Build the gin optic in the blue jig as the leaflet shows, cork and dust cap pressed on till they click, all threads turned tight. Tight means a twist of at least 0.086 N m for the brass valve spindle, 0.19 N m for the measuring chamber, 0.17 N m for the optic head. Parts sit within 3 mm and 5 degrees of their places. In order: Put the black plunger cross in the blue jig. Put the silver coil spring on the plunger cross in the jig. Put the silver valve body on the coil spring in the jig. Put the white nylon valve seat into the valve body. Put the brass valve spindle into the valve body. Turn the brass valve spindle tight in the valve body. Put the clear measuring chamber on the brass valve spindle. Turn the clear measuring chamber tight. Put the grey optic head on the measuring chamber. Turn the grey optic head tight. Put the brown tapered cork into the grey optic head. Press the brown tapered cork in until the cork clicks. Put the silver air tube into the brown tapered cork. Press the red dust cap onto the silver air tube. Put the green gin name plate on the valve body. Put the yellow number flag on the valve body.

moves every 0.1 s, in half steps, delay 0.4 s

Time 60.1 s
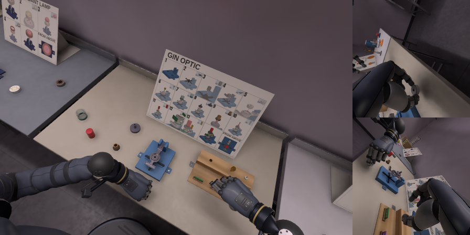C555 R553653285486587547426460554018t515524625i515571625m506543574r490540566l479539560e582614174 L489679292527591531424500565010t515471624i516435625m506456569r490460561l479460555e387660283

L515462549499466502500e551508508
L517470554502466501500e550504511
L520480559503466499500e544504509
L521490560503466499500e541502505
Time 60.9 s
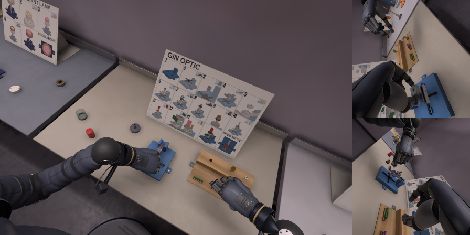C555 R553653285486587547426460554018t515524625i515571625m506543574r490540566l479539560e582614174 L495663311508592539402500521010t515471624i516435625m507456568r490459561l479460555e407664285

L504512511503492499500
hold
hold
hold
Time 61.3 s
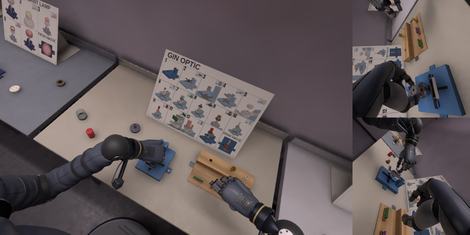C555 R553653285486587547426460554018t515524625i515571625m506543574r490540566l479539560e582614174 L498666319502591541400500505010t515471624i516435625m507456568r490459561l479460555e410664283

L500504500
L501508498
L501512498
L500510500
L499508502
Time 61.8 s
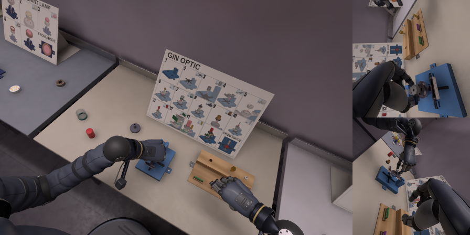C555 R553653285486587547426460554018t515524625i515571625m506543574r490540566l479539560e582614174 L498667319502591542400500504010t515471624i516435625m507456568r490459561l479460555e410664283

L499508502
hold
hold
hold
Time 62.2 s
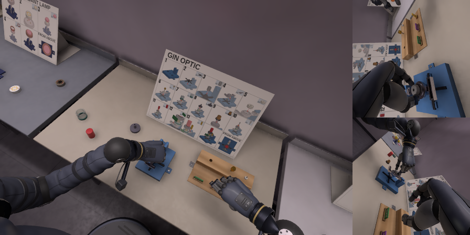C555 R553653285486587547426460554018t515524625i515571625m506543574r490540566l479539560e582614174 L498669319502591542400500504010t515471624i516435625m507456568r490459561l479460555e409664282

Lt500498500i500502500
Lt500499500i500501500
Lt500502500i500499500
Lt500503500i500497500
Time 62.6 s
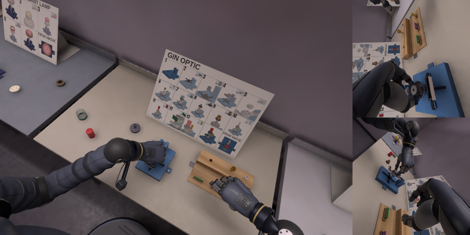C555 R553653285486587547426460554018t515524625i515571625m506543574r490540566l479539560e582614174 L498670319502591542400500504010t515471624i516435625m507456568r490459561l479460555e408664282

Lt500504500i500496500
Lt500504500
Li500497500m500500502r500500502l500500502
Lt500502500m500500505r500500504
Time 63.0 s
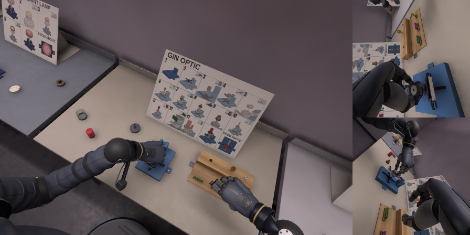C555 R553653285486587547426460554018t515524625i515571625m506543574r490540566l479539560e582614174 L498670319502591542400500504012t515472624i516434625m507456568r490459561l479460555e408664282

Lm500500505r500500504l500500503
Lt500501500m500500504
Lr500500502
Li499500500l500501501
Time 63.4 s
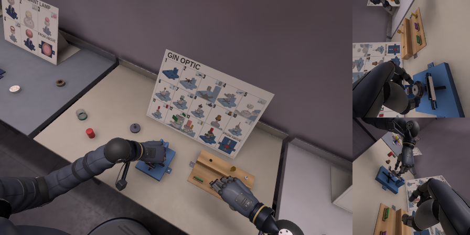C555 R553653285486587547426460554018t515524625i515571625m506543574r490540566l479539560e582614174 L498670320502591542400500504018t515476624i516430625m506457569r490459562l479460556e408664282

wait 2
Rt500498500i500502501 Ll500500501
Rt500491501i501510502m500501511
Rt500479501i504522501m499512532
Rt500470499i504525499m499542547
Rt500473497i506523497m500554539
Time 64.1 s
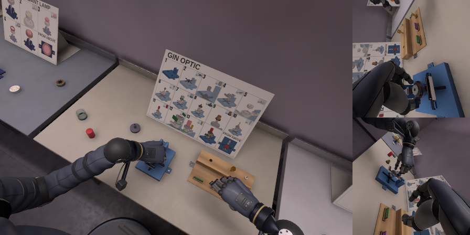C555 R553653285486587547426460554019t515524625i515571626m506543574r490540566l479539560e582614174 L498670320502591542400500504019t515477624i515429625m507457574r491460566l478461559e408664282

Ri505514498m502549518
Ri504508498m502527502
Rm501512499
hold
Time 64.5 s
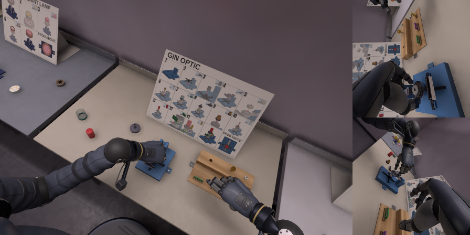C555 R553653285486587547426460554067t515499626i519595627m505567617r490540566l479539560e582614174 L498670320502591542400500504019t515477624i515429625m507457574r490460566l478461559e408664282

hold
R510498511494502499500t500509501i500497500m500496500 L495482496t500502500i500498500
R524496524488502497500t500517502i500489501m500488500 L489464495497502497500
R536498538484504497500t500516501i500490500 L473448507494506493500
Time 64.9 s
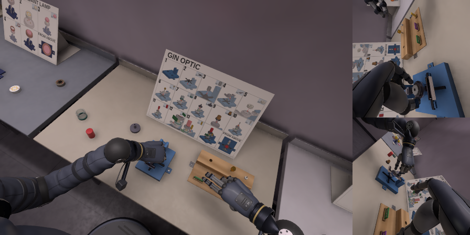C555 R553653285486587547426460554096t515488623i524604625m507605625r490540566l479539560e582614174 L498670320502591542400500504019t515477624i515429625m507457574r490460566l478461559e408664282

R544500548477506496500t500513500m500488500 L451444522492510490500
R552504556474506495500t500511500i500494499m500488500 L428450533490512487500e442486522
R557508563471508491500t500513500i500490500m500488500 L412462540489512484500e423482511
R559516564469508491500t500514500i500489500m500488500 L404472543489514484500e409478503
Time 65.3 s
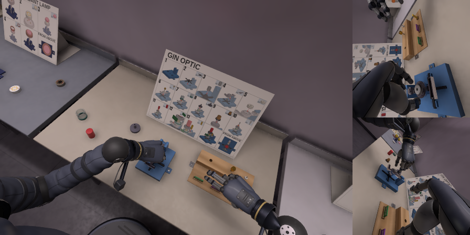C555 R556653288488590542426464557082t515500625i523595627m506598625r490540566l479539560e583616180 L496665319504591541400502505021t515479624i515427625m507457574r490460566l478461559e408664284

R558522561471508491500i500490500m500488500 L402478542489514484500e406474495
R551528553473508492500t500502500i500489500m500488500 L402486544489514484500e413474485
R542532543477506492500t500501500i500493500m500495500 L402492544489514484500e424474479
R530534531481506494500t500502500i500494500m500496500 L402496544490512483500e438478477
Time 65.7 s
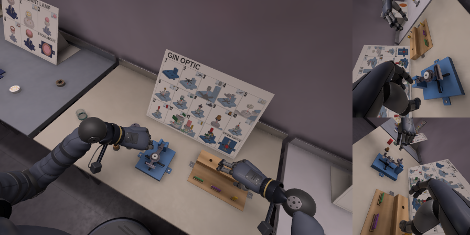C555 R568655300493597524428479566055t515515625i523585626m506584625r490540566l479539560e584618200 L481655326517593534402513514022t515479624i515427625m507457574r490460566l478461559e392660288

R520530520487504494500t500502499i500498499m500498499 L402500544492512483500e453482479
R509518509493502497500t500508499i500496499m500495499r500500498l500501498 L408504540494512484500e467486485
Rt500501500i500498500m500499500r500500501l500501500 L418506536493512486500e478488495
Rt500506499i500496499m500497499r500500499l500500499 L435508528494510489500
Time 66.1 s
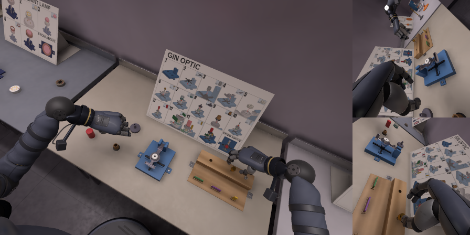C555 R579661310498600505431495572037t515521625i523573626m506572626r490540566l479539560e583617217 L460652335531592525406526522022t515479624i515427625m507457574r490460566l478461559e375654283

Rt500497500i500500501m500502500r500500501l500500501 L453506521497506492500
Ri500501500 L476504509497504497500
Rm500502501
L500502500499500502500
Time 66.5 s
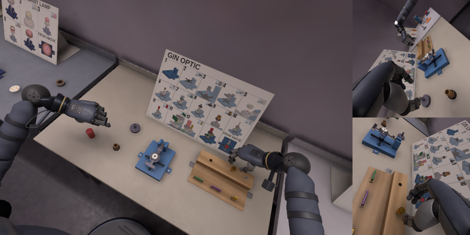C555 R581664311500600500432500573029t515526624i523570625m506569625r490540565l479540559e582617220 L442652343544588518412538529022t515479624i515427625m507457574r490460566l478461559e370652281

hold
R500502500
R500512500
R498524499
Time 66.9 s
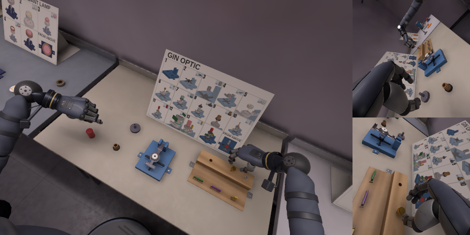C555 R581664311500600500432500573032t515523624i523570625m506570625r490540566l478539559e582618220 L437653345547587515414541530022t515479624i515427625m507457574r490460566l478461559e369651282

R499534497
R501536498
R500532500
R500522500
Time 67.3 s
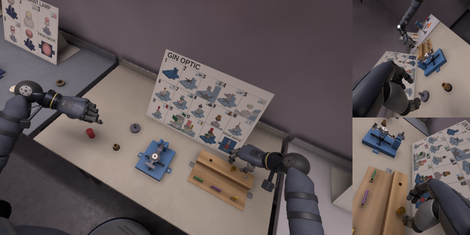C555 R581666311500600500432500573032t515523624i523570625m506570625r490540566l478539560e582619220 L437653345546587515414541530022t515479624i515427625m507457574r490460566l478461559e369651282

R498512499
hold
R500500500
hold
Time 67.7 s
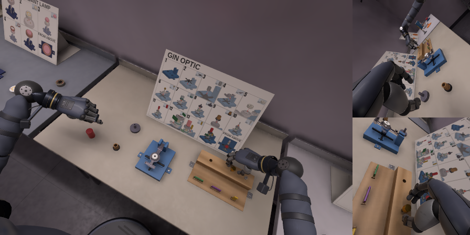C555 R581673311500600500432500573032t515523624i523570625m506570625r490540566l478539560e580621220 L437653345546587515414541530022t515479624i515427625m507457574r490460566l478461559e369651282

Rt500503500i500497500m500496500
Ri500496500m500495500
Rt500504500i500496500m500495500
R500500500t500503501i500496500m500495500
Ri500496500m500495500
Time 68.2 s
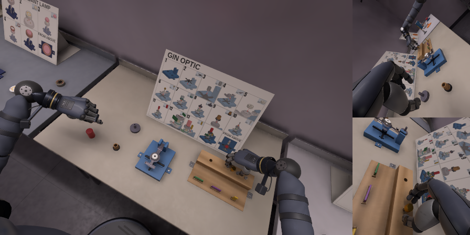C555 R581674311500600500432500573031t515524624i523570625m506569625r490540566l478539560e580621220 L437653345546587515414541530022t515479624i515427625m507457574r490460566l478461559e369651282

Rt500503500i500496500m500495500
Rt500505500i500496500m500495500
Rt500505500i500496500m500495500
Rt500505500i500496500m500495500
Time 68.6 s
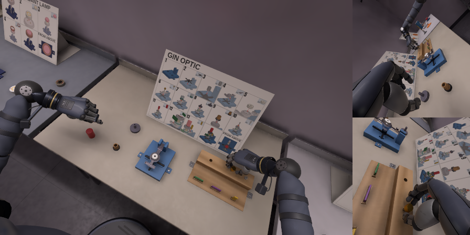C555 R581674311500600500432500573021t515528625i523564625m506563625r490540566l478539560e580621220 L437653345546587515414541530022t515479624i515427625m507457574r490460566l478461559e369651282

Rt500500499i500496500m500500499
Rt500500499i500495500m500500499
Ri500495500
Rt500506499i500500499m500496499
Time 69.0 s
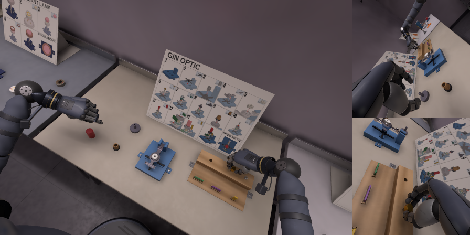C555 R581674311500600500432500573013t515531625i523560625m506558626r490540566l478539560e580621220 L437653345546587515414541530022t515479624i515427625m507457574r490460566l478461559e369651282

Rt501512497i499499498m500494498r500500497l501500498
R500496500t501508499i499500499m500496499
R500480500t500508498i499498499r500500497l501500497
R500462500i499496499m499495498r500500497
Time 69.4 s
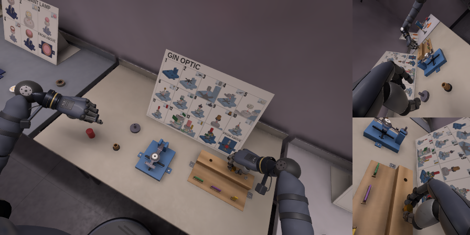C555 R580674311500600500432500573013t515530624i524557626m507558625r490540566l478539560e580621220 L437653345546587515414541530022t515479624i515427625m507457574r490460566l478461559e369651282

R496448500500498500500t500508498r500500497l500500498
R487442501500494500500r500500497l500500498
R459442504500484500500t500509498r500500497l500500498e507478508
R431446508500476500500m500495498l500501498e503482517
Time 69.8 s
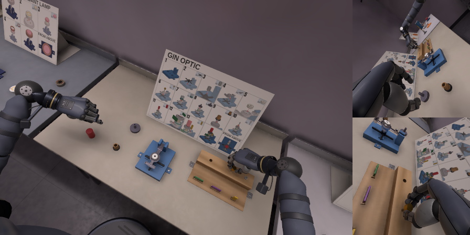C555 R581670311500600500432500573011t516532624i523559625m507558626r490540562l479539557e581620220 L437653345546587515414541530022t515479624i515427625m507457574r490460566l478461559e369651282

R407456511500472500500i500496499r500501498l500501498e497490525
R398466511500470500500r500501498l500501498
R394476512500470500500i500495498m500494497l500501498
R392482511499470502500t499510497r499501499
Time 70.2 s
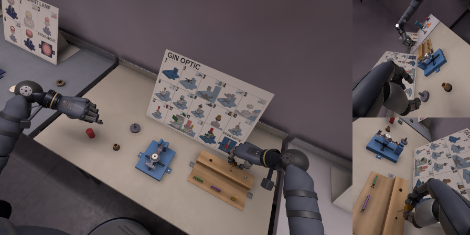C555 R572658312500600500425500566011t516532624i523558625m506558625r490540559l479540554e582616221 L437653345546587515414541530022t515479624i515427625m507457574r490460566l478461559e369651282

R392486511499470502500r499501499l500501499
R392490511500470500500i499496499
R391494513500470500500t500511497r500501499
R391496513499470502500r500502499
